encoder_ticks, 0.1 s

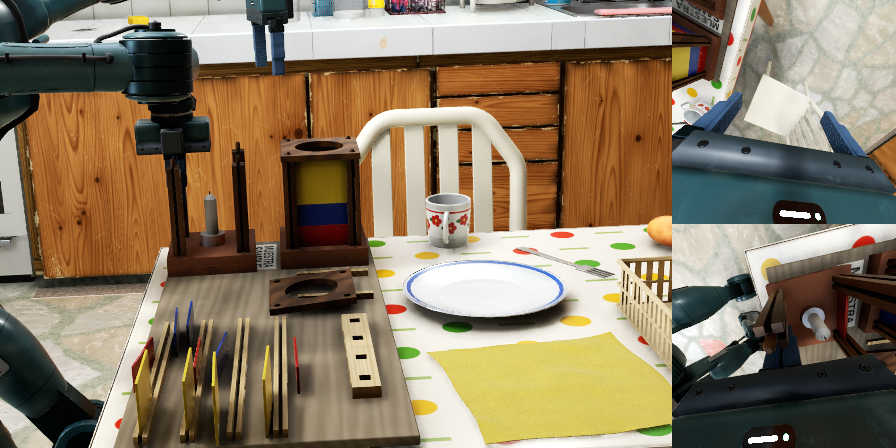R joints 88 -3 -97 95 -92 83 5, 338 104 116, 0 0 -100, 100 4 0, 1. L joints 111 60 -99 87 -80 99 -138, 486 371 279, 1 0 -100, -26 97 0, 110. Torso joints 347. Base. Camera 515 -1469 532, 4 96 -29, 100 -5 -3
3050,2018,947,3125,997,2996,2109,1,3314,2727,920,3033,1136,3180,478,110,347,0,0,2048

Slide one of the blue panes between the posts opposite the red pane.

3019,2014,915,3113,964,2966,2108,0,3314,2728,920,3033,1136,3180,478,110,347,0,0,2048
